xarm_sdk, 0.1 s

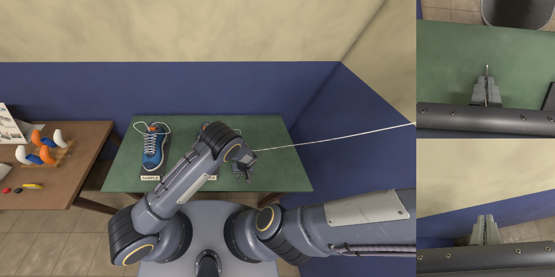R 276 -636 632, -9 -64 -77, -99 14 0, 3. L 351 -184 12, 0 0 -100, 0 100 0, 4. Base. Head 0 54. Camera 45 -3 803, 59 0 -81, 0 -100 0
right.set_servo_cartesian([276.5, -635.9, 632.4, 180.0, -40.0, -97.9])
right.set_gripper_position(21)
left.set_servo_cartesian([351.4, -183.8, 12.0, -180.0, 0.0, 179.8])
left.set_gripper_position(29)
base.move(0.0, 0.0, 0.0)
head.move(0.0, 54.0)

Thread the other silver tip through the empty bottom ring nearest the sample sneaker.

right.set_servo_cartesian([276.5, -635.9, 632.5, 180.0, -40.0, -97.9])
right.set_gripper_position(0)
left.set_servo_cartesian([351.5, -183.7, 11.5, -180.0, 0.1, 179.8])
left.set_gripper_position(0)
